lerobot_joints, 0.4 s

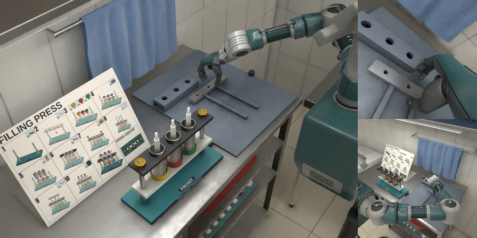R joints 93 55 -106 102 56 -56 62, 603 -212 74, -1 0 -100, 100 -3 -1, 43, tips 15 18 124, 24 76 125, 6 76 125, -10 40 66, -21 39 60. Torso joints 638. Base. Camera -121 808 1036, 48 -55 -68, -76 -65 -1
{"j1.pos": 93.2, "j2.pos": 55.3, "j3.pos": -105.7, "j4.pos": 102.4, "j5.pos": 55.8, "j6.pos": -55.7, "j7.pos": 62.2, "grip.pos": 45, "thumb_x.pos": 15.0, "thumb_y.pos": 18.1, "thumb_z.pos": 124.3, "index_x.pos": 23.6, "index_y.pos": 75.9, "index_z.pos": 125.3, "middle_x.pos": 6.4, "middle_y.pos": 76.2, "middle_z.pos": 125.1, "ring_x.pos": -9.7, "ring_y.pos": 39.8, "ring_z.pos": 65.8, "little_x.pos": -20.9, "little_y.pos": 38.9, "little_z.pos": 59.5, "t1.pos": 638.2, "forward.pos": 0.0, "left.pos": 0.0, "turn_left.pos": 0.0}

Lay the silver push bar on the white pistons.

{"j1.pos": 92.5, "j2.pos": 55.5, "j3.pos": -105.8, "j4.pos": 101.9, "j5.pos": 55.1, "j6.pos": -54.9, "j7.pos": 62.3, "grip.pos": 45, "thumb_x.pos": 15.1, "thumb_y.pos": 17.5, "thumb_z.pos": 124.3, "index_x.pos": 23.5, "index_y.pos": 75.9, "index_z.pos": 125.3, "middle_x.pos": 6.4, "middle_y.pos": 77.2, "middle_z.pos": 125.3, "ring_x.pos": -9.8, "ring_y.pos": 39.6, "ring_z.pos": 65.8, "little_x.pos": -21.4, "little_y.pos": 39.3, "little_z.pos": 59.9, "t1.pos": 638.2, "forward.pos": -0.1, "left.pos": 0.0, "turn_left.pos": 0.0}
